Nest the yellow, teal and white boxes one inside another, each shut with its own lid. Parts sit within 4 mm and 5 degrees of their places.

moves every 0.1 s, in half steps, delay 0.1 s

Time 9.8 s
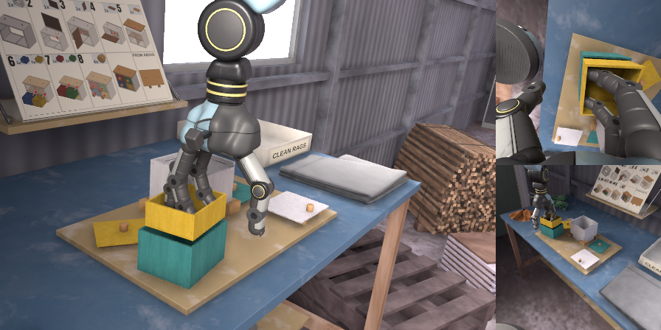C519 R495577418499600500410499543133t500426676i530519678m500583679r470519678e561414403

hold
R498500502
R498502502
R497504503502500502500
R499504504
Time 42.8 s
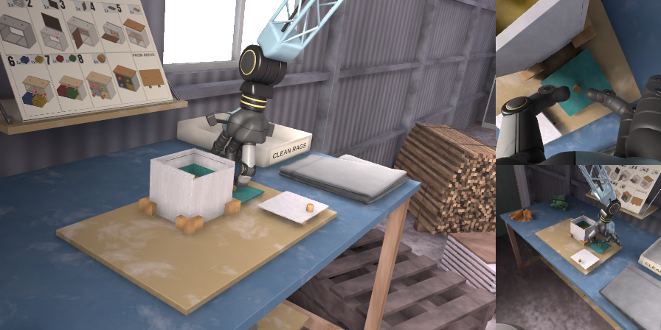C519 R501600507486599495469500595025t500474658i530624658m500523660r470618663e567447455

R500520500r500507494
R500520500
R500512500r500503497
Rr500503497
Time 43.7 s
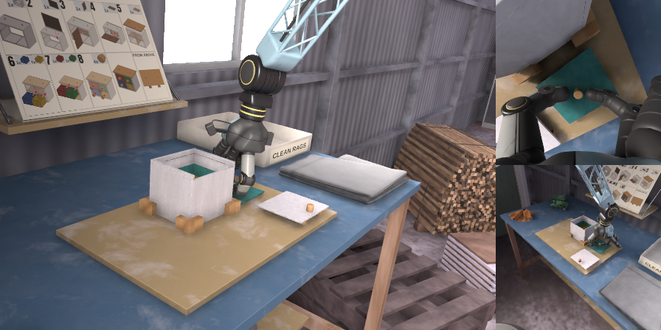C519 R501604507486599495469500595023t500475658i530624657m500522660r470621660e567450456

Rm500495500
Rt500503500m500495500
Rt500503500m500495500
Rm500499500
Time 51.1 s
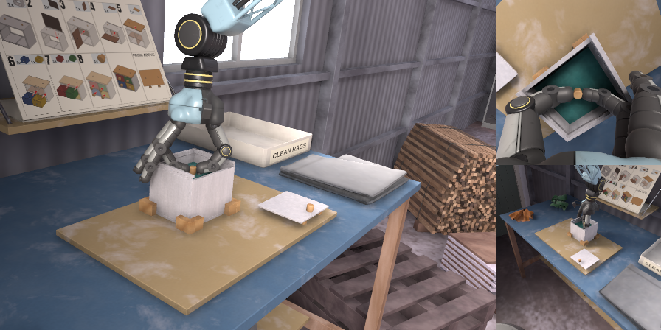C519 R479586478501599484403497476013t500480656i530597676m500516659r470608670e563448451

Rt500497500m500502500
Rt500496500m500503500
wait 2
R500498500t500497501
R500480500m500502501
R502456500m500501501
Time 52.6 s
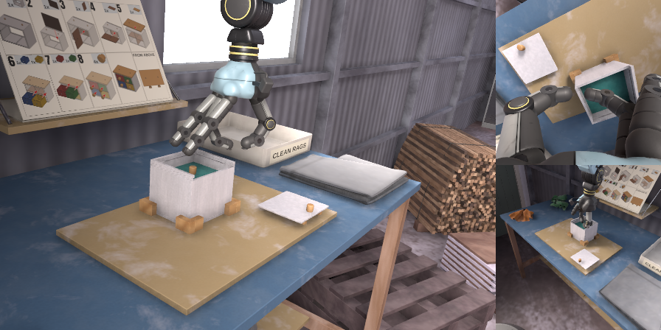C519 R508571479502600492414498449019t500478658i530619662m500520660r470623658e583423450

R613534509508466502500i500505496r500501499
R611538508508468502500i500505496
R609546508506468501500i500503497
R603556509505470503500
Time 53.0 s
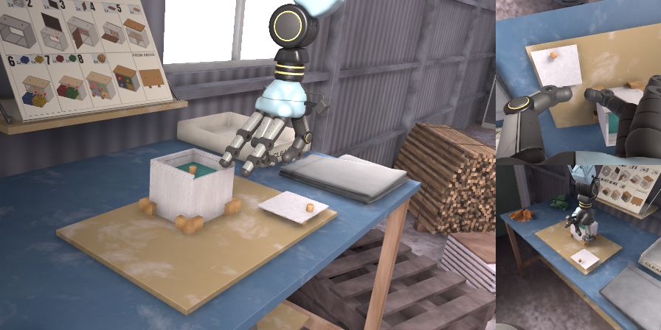C519 R530579481502600497429499430019t500478658i530623658m500520660r470624657e593418453

R584570509505474503500
R564576506503480503500
R537566500502488500500
R516548502
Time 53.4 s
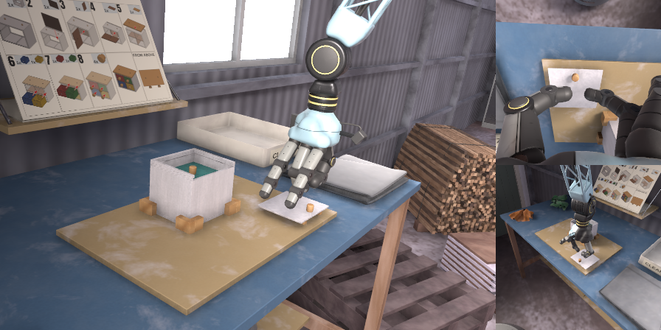C519 R544593483500600500440500420019t500478658i530624657m500520660r470624657e594423459

R504524499
R502508500
R500500500
hold
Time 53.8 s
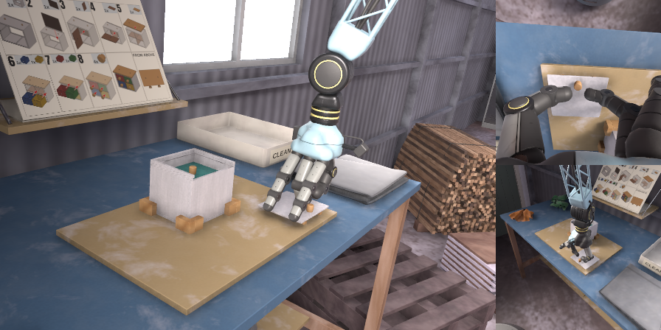C519 R545597483500600500440500420019t500478658i530624657m500520660r470624657e593425459

hold
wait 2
R500510500t500497500m500503500
R498520500
R498524500498500500500
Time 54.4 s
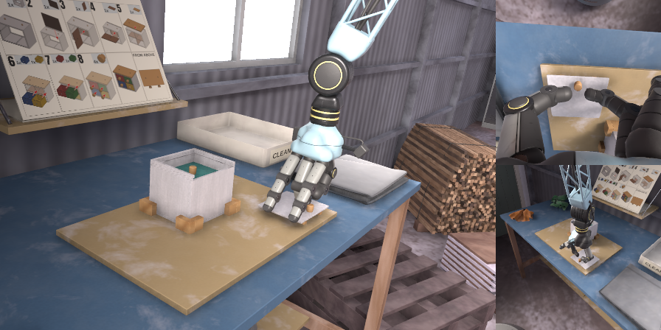C519 R545599482500600500440500420023t500476658i530624657m500522660r470624657e592426460

R498522502
R502520502
R500518500
R500512498
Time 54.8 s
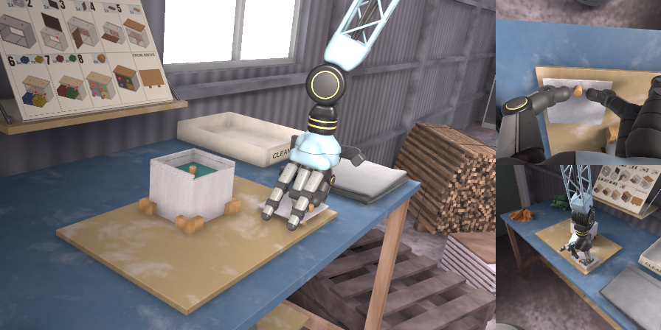C519 R544603483500600499440500420025t500475658i530624657m500523660r470624657e590430462

hold
hold
Rt500504501m500497501
Rt500506501m500496501
hold
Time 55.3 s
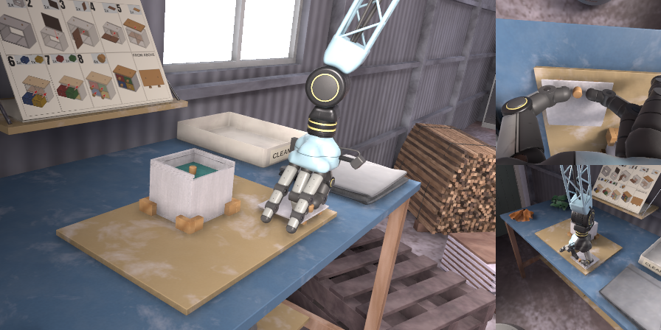C519 R544603483500600499440500420020t500477658i530624657m500521660r470624657e590430461

Rt500504500m500495500
Rt500498500m500495500
Rm500495500
Rm500495500
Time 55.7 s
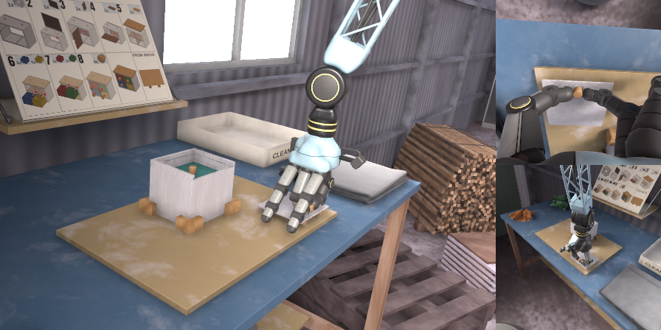C519 R544603482500600499440500420014t500479657i530624657m500516660r470624657e590430461

Rm500495500
Rt500502500m500498499
Rt500507497i500495504m500491495r500495504
Rt500512494i500493506m500484490r500493506
Rt500513493i500492506m500481488r500493506
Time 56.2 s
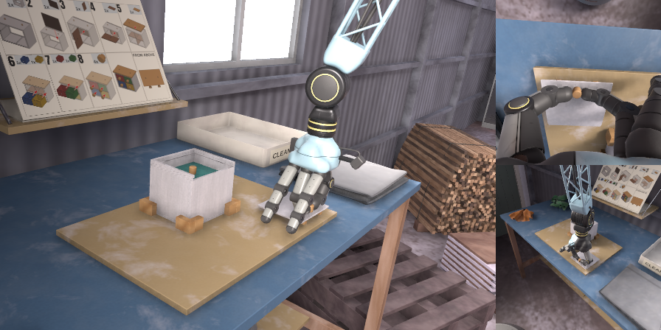C519 R544603482500600499440500420010t500480657i530621660m500513659r470621660e590430461

R498492498t500512495i500492506m500482490r500492506
R495476495t500508497i500492506m500488494r500492506
R480462479t500505499i500492505m500492497r500492506
R462452459i500492505m500491496r500492505
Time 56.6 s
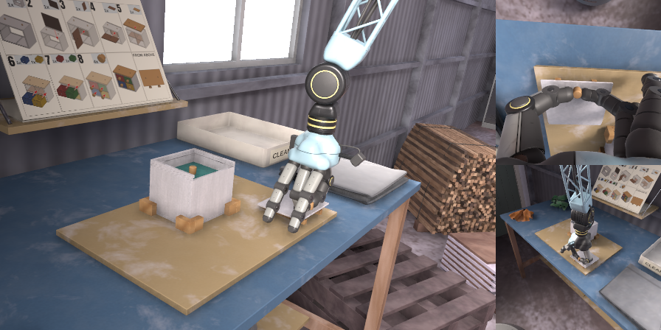C519 R543599481500600499440500420009t500480657i530611667m500513660r470612667e590427460

R444450440500500502500t500505498i500492505r500492505
R433452432t500506497i500492505m500489494r500494504
R432456427500500502500t500508496i500492505m500487492r500493504
R429456425499500504500t500509495i500492504m500485491r500496502
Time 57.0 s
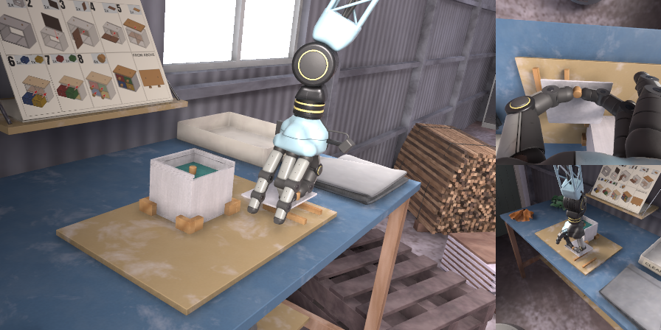C519 R530590468499600499440499420010t500480657i530602673m500513660r470604673e586420450

R432458427t500510495i500494503m500483490r500498501
R439462433t500511494i500496502m500482489r500498501
R448470447500500502500t500512494i500497501m500480488
R461478463
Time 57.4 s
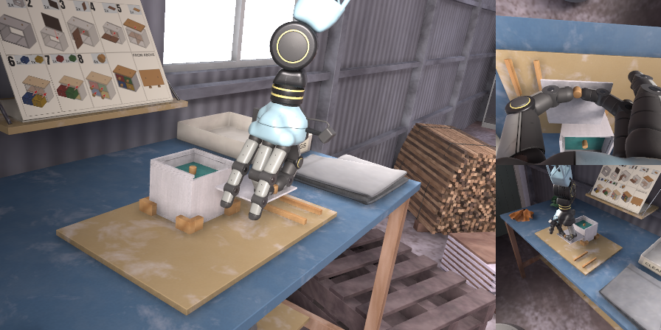C519 R518582454497600499440498420009t500481657i530596676m500513659r470600674e581416440

R480486479t500509496i500498501m500485491r500498501
R492494490t500505498i500497501m500490495r500497501
R498498498498500502500i500498501m500491495r500498501
Ri500499500r500498500
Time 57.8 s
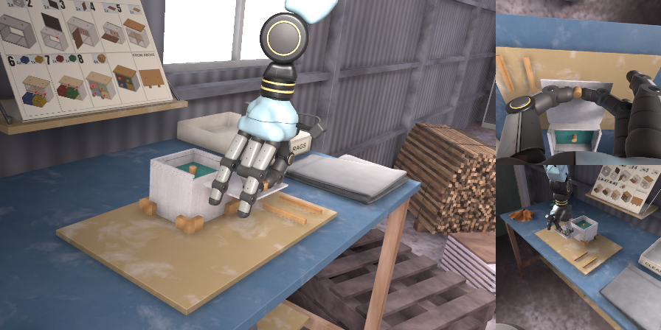C519 R515580451497600499440497420009t500480657i530593677m500513660r470597676e581415439

Ri500501500r500498500
hold
hold
hold
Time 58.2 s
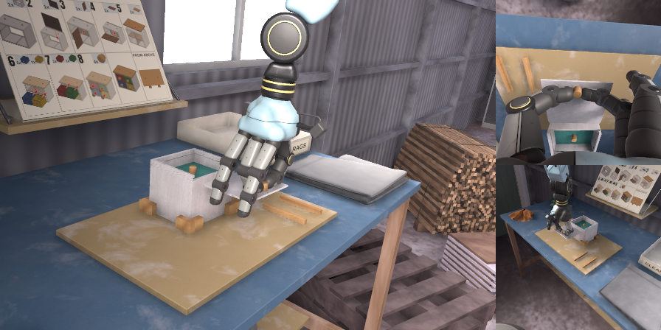C519 R515580451496600498440497420010t500480657i530594677m500513660r470595676e581415439

R495498505502500500500
R488498508504498501500
R484498509503498503500
R484498509503500503500
R487498511
